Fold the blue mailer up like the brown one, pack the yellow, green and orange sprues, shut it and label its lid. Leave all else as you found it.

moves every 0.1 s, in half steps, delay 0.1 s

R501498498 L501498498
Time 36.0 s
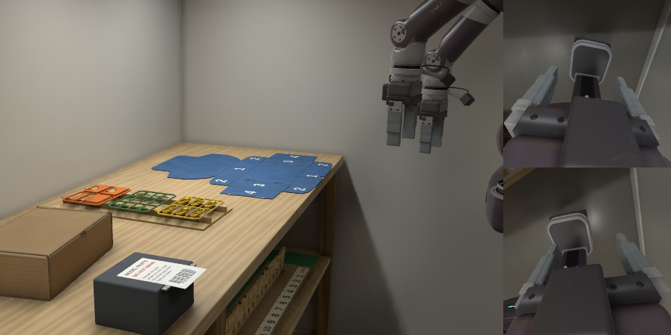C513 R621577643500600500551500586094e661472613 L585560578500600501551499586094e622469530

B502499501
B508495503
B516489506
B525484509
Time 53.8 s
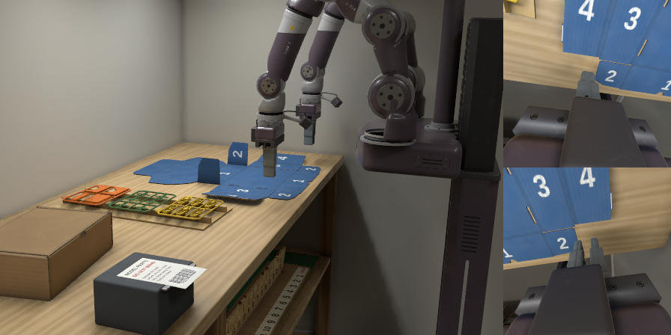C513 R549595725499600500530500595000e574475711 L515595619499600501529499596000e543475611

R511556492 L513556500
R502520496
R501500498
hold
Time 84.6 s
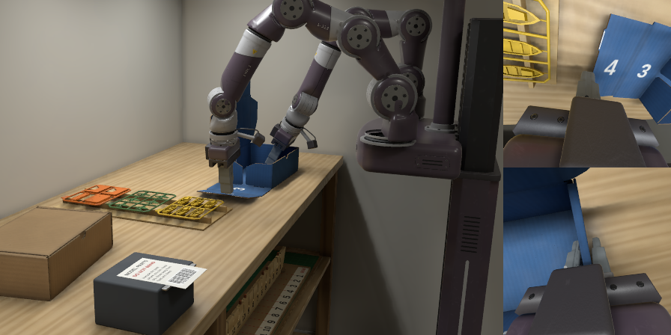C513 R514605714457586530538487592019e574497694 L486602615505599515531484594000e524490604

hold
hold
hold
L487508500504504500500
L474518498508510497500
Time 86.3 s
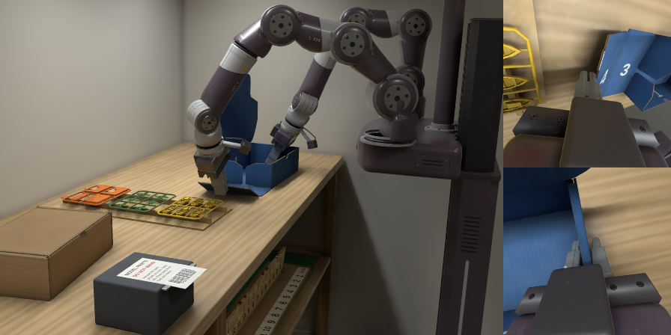C513 R515605714458586530538487592020e574497694 L483601622516589543532454583015e519496599

L515448537498500499500
L514452538497500501518
L516458544495500502500
L518464549495500502511
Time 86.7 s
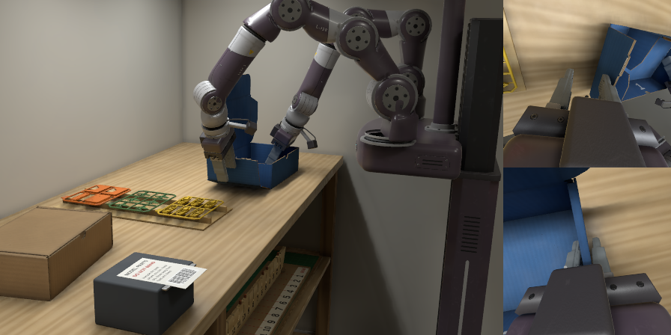C513 R515605714458586530538487592019e574497694 L486591630515590542532456584049e525488604

L521476553
L521488557500500500510
L522500558
L522508558500500500504
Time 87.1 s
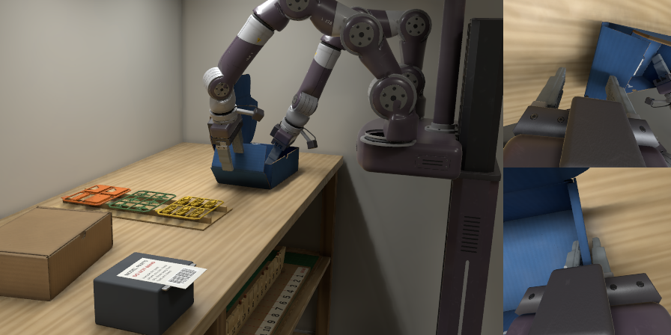C513 R515605714458586530538487591019e574497694 L490587640515590540532457585070e528485610

L522514555503500499500
L521518553
L521520553504500497500
L522518554503500499491
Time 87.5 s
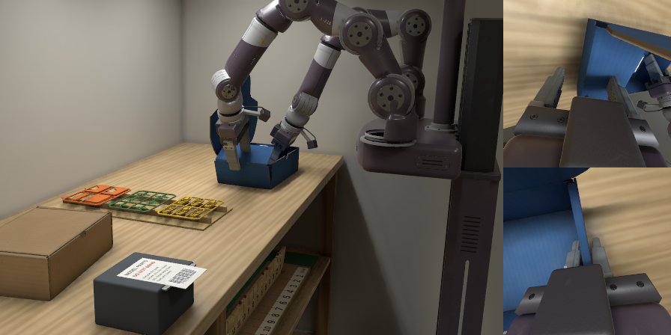C513 R515605714458586530538487591019e574497694 L494590652515590541532456584074e529486616

L518512545
L515510532497502501490
L508518515489502504500
L502528501480500508492
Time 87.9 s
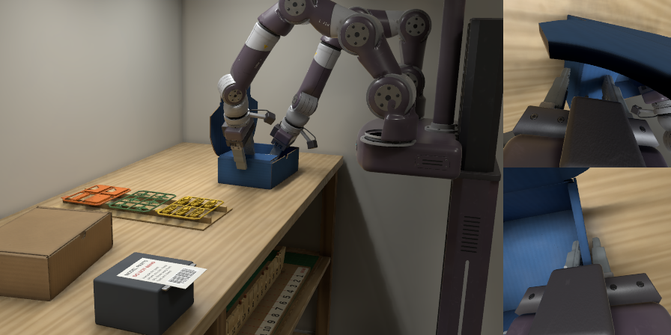C513 R515605714458586530538487591019e574497694 L498592660515590541532456584055e529488621

L498534495472500511500
L499536493468500511489
L498532490467500513500
L496530489466500514491
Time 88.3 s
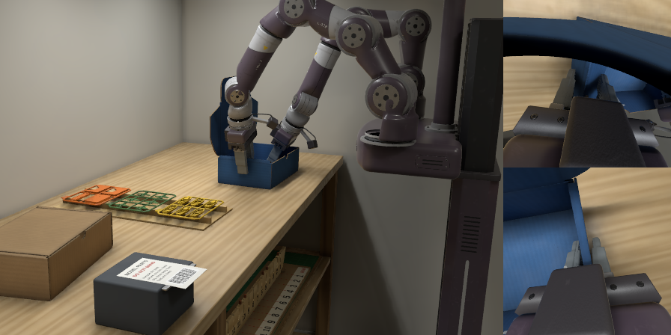C513 R515605714458586530538487591020e574497694 L497599659509597522534476591037e530489628

L489524481468500520500
L486520475472500529495
L487518478477498533500
L488514488481496533494
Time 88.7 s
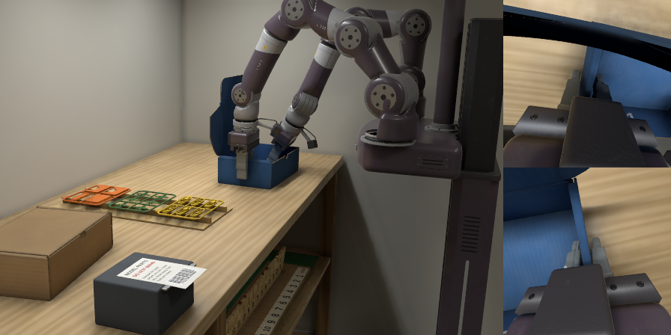C513 R515605714458586529538487592020e574497694 L495604655492600502536501593025e533490634

L488510496488496537500
L487506498497498538495
L487502496505498538500
L487502496511498537493
